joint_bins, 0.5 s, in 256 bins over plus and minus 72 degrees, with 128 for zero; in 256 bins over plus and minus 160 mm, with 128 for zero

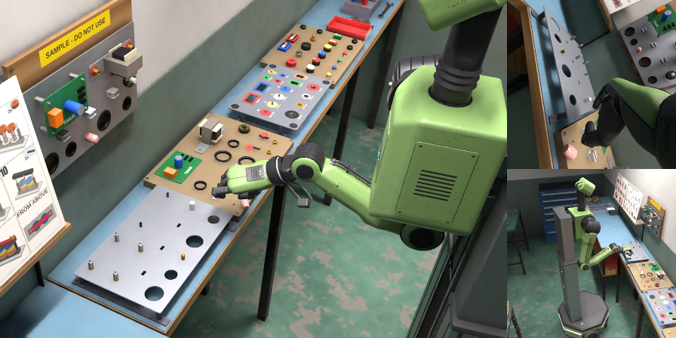R joints -18 -4 134 -59 -39, 423 -164 59, 41 -34 -85, 85 47 23, 18, tips 17 24 106, 17 70 108, 7 44 75, -10 40 66. Torso joints 721. Base. Camera 211 871 1011, 12 -77 -63, -97 -22 8

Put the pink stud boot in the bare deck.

125 147 127 142 143 47 128 128 128 128 128 128 128 128 128 128 128 128 128 128 128 128
